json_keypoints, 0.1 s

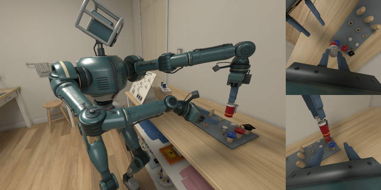R 573 217 174, 59 71 -38, 76 -65 -4, 66. L 621 310 251, 0 0 -100, -7 100 0, 26. Base. Camera 750 -342 484, -70 62 -34, 68 74 -5
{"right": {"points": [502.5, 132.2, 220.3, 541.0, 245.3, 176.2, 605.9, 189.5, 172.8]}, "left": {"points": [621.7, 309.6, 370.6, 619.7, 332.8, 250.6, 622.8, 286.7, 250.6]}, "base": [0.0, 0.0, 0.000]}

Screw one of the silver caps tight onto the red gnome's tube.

{"right": {"points": [522.7, 155.0, 211.9, 560.4, 269.9, 171.7, 626.6, 215.6, 169.9]}, "left": {"points": [626.3, 281.3, 372.6, 624.3, 299.4, 252.5, 627.7, 262.7, 252.6]}, "base": [0.1, 0.0, 0.000]}
